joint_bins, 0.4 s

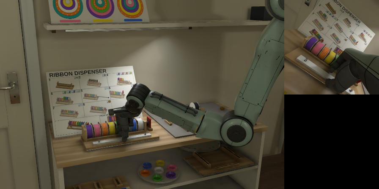R joints -32 9 100 -35 -80 49, 599 199 38, 12 -5 -99, 93 -33 13, 11, tips 19 35 148, 21 77 150, 8 53 79, -13 49 71. Torso joints 672. Base. Camera -320 851 542, 74 -61 -28, -64 -77 0

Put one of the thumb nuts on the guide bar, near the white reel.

130 132 153 135 104 110 37 128 126 128 128 130 128 128 126 130 128 128 131 128 128 128 128
